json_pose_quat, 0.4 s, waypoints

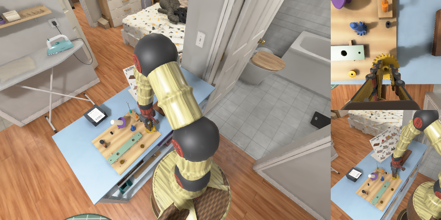R 433 -93 86, 0 0 -100, 8 -100 0, 15. Base. Camera 30 142 967, 41 -39 -83, -68 -73 0
{"arm": {"position": [0.433, -0.093, 0.086], "rotation": [0.000, -0.999, -0.043, 0.002], "gripper": 0.015}, "base": [0.000, 0.000, 0.000]}

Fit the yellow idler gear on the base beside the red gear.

{"arm": {"position": [0.457, -0.170, 0.126], "rotation": [-0.002, -0.999, -0.039, 0.005], "gripper": 0.009}, "base": [0.000, -0.001, 0.000]}
